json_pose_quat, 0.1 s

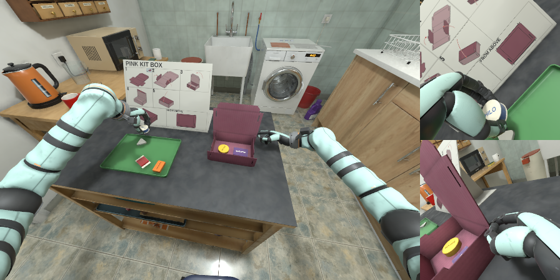R 612 -173 45, -33 88 -34, 94 29 -16, 0, tips 28 66 79, 24 92 102, 4 33 54. L 630 286 100, 0 1 -100, -99 16 0, 27, tips 13 -21 104, 18 -59 105, 4 -61 105. Base. Head 2 31. Camera 210 4 470, 70 3 -71, 4 -100 -1
{"right": {"position": [0.612, -0.173, 0.045], "rotation": [0.497, -0.523, -0.631, -0.284], "gripper": 0.000, "thumb": [0.028, 0.066, 0.079], "index": [0.024, 0.092, 0.102], "middle": [0.004, 0.033, 0.054]}, "left": {"position": [0.630, 0.286, 0.100], "rotation": [0.003, -0.646, 0.763, 0.001], "gripper": 0.027, "thumb": [0.013, -0.021, 0.104], "index": [0.018, -0.059, 0.105], "middle": [0.004, -0.061, 0.105]}, "base": [0.000, 0.000, 0.000], "head": [0.041, 0.548]}

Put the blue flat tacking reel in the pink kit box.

{"right": {"rotation": [0.497, -0.523, -0.631, -0.285], "thumb": [0.028, 0.065, 0.080], "middle": [0.004, 0.033, 0.055]}, "left": {"position": [0.626, 0.234, 0.101], "rotation": [0.002, -0.646, 0.764, -0.001], "gripper": 0.012, "thumb": [0.014, -0.035, 0.100], "index": [0.017, -0.049, 0.102], "middle": [0.004, -0.054, 0.103]}}
